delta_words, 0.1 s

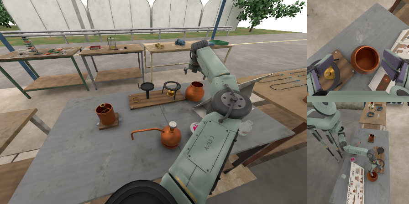R 303 331 697, 27 83 48, 87 0 -49, 120. Base. Head -15 40. Camera 1325, 0 64 77, 100 0 0

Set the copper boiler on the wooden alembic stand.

R right 27 down 1 near 13 ccw 4 B500500500
